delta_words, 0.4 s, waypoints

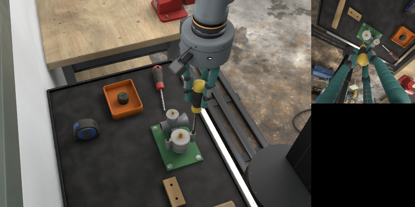R 89 573 477, -1 100 0, -100 -1 -1, 31. Base. Camera 1775, -2 78 62, 100 2 0

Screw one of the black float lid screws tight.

R left 2 down 1 near 1 cw 55 close 31
